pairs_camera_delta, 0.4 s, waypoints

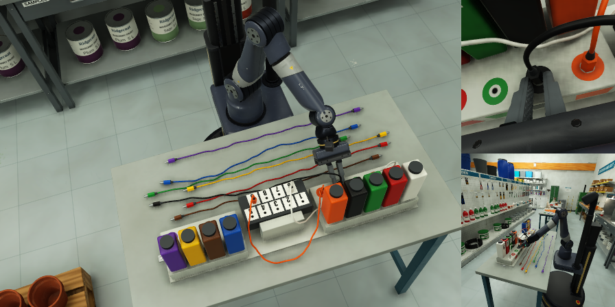R 355 92 1542, 27 95 14, -96 28 -7, 15. Base. Camera 1443, -10 -54 -83

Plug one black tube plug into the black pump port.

position x=+0 y=+1 z=+0 rotation rx=+2.6 ry=-0.8 rz=+0.3 grip=-15 | base forward=+0 left=+0 turn_left=+0.0
